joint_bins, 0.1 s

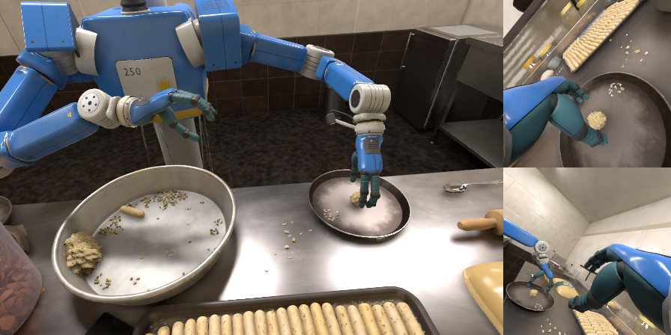R joints 47 37 -55 131 15 -29 55, 414 156 244, 20 77 -60, 35 52 78, 69, tips 15 5 124, 21 89 125, 4 89 125. L joints -13 72 12 99 80 -55 -10, 477 518 52, 0 -2 -100, -99 16 0, 80, tips 15 0 125, 21 -94 125, 4 -94 125. Torso joints 625. Base. Camera 940 203 507, -80 9 -60, 14 99 -5

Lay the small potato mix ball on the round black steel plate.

128 128 128 128 128 128 128 185 128 128 128 128 128 128 128 128 128 127 132 135 130 132 123 130 212 128 128 128 128 128 128 128 128 128 128 128 128 128
